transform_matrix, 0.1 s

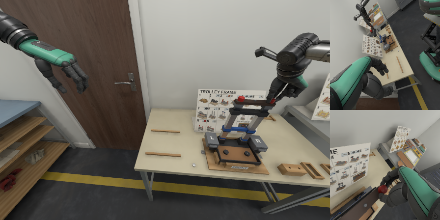R 548 -406 1120, 2 1 -100, 42 -91 0, 18, tips 14 29 124, 23 63 126, 6 62 125, -10 40 62, -21 40 56. L 408 335 1211, 0 0 -100, -17 99 0, 38, tips 15 -20 125, 24 -73 125, 7 -74 126, -10 -40 66, -21 -39 60. Base. Head 5 35. Camera 117 8 1375, 78 7 -62, 9 -100 -1
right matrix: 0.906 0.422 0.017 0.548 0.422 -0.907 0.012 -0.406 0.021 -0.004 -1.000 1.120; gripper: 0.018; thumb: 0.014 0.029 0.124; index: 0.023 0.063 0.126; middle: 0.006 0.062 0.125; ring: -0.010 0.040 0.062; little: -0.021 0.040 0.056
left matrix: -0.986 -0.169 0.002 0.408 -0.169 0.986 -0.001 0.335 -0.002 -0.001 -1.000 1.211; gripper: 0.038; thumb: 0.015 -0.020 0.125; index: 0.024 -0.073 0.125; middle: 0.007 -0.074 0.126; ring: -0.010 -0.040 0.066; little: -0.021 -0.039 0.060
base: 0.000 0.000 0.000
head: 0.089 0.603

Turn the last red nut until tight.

right matrix: 0.814 0.581 0.007 0.548 0.581 -0.814 0.009 -0.406 0.011 -0.004 -1.000 1.120; gripper: 0.021; thumb: 0.014 0.028 0.123; index: 0.023 0.065 0.125; middle: 0.006 0.064 0.124; ring: -0.010 0.040 0.063; little: -0.021 0.040 0.057
left matrix: -0.986 -0.169 0.002 0.408 -0.169 0.986 -0.002 0.335 -0.001 -0.002 -1.000 1.211; ring: -0.010 -0.040 0.065
